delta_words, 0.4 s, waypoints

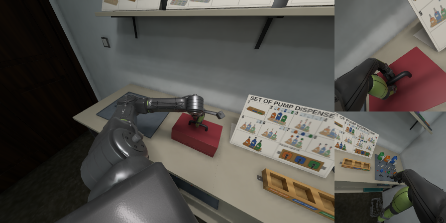R 443 126 -202, -1 100 -1, 85 1 53, 96, tips 15 -12 123, 21 106 124, 4 106 125, -13 107 122, -28 104 102. L 175 461 435, 2 100 0, -48 1 -88, 19, tips 15 -30 124, 24 -64 125, 6 -64 125, -10 -40 62, -22 -39 56. Base. Head 58 40. Camera 590, 0 65 76, 100 0 0

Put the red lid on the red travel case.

R right 0t500500500i500500500r500500500 L left 1 up 29 near 3 tipaway 0 close 1t500500500i500500500m500500500r500500503l500500503 B500500500
